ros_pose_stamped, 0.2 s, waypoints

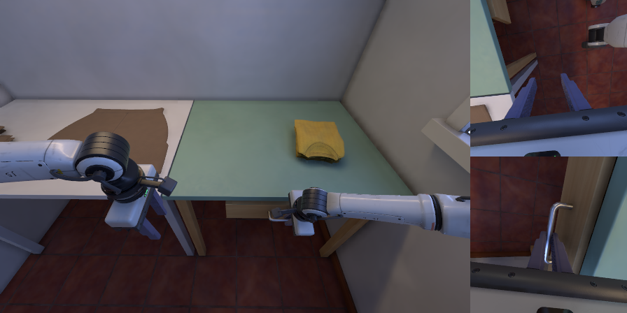R 473 -177 712, 29 2 -96, 96 5 29, 12. L 353 216 902, 5 0 -100, -100 -5 -5, 52. Base. Head 3 45. Camera 151 4 1361, 71 4 -71, 5 -100 0
right_pose: {position: {x: 0.4726, y: -0.1771, z: 0.7119}, orientation: {x: 0.682, y: 0.717, z: 0.105, w: 0.099}}
right_gripper: {position: 0.0118}
left_pose: {position: {x: 0.3528, y: 0.2158, z: 0.9021}, orientation: {x: -0.724, y: 0.690, z: -0.018, w: 0.018}}
left_gripper: {position: 0.0524}
base: {forward: 0.0000, left: 0.0000, turn_left: 0.000}
head: {pan: 0.052, tilt: 0.787}

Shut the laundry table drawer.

right_pose: {position: {x: 0.4842, y: -0.1745, z: 0.7138}, orientation: {x: 0.684, y: 0.713, z: 0.113, w: 0.106}}
right_gripper: {position: 0.0000}
left_pose: {position: {x: 0.3530, y: 0.2161, z: 0.9018}, orientation: {x: -0.724, y: 0.690, z: -0.018, w: 0.018}}
base: {forward: 0.0001, left: 0.0000, turn_left: 0.000}
head: {pan: 0.053, tilt: 0.788}
